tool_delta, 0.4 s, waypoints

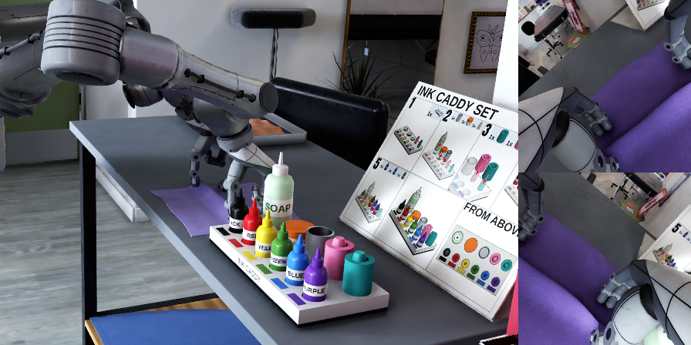R 6 504 1311, -15 99 -8, 87 17 46, 40, tips 14 23 134, 26 78 135, 7 80 135, -11 43 71. L -72 504 1482, -16 99 -6, -92 -17 -36, 41, tips 14 -23 134, 25 -79 135, 7 -80 136, -11 -44 72. Base. Camera 525, 2 31 95, 100 -6 0

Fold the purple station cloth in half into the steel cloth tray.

R500497502501500500499t500500500i500501500m499497500r500500500 L501504503499500500498t500500500i500501500m500503500r500500500 B500500500
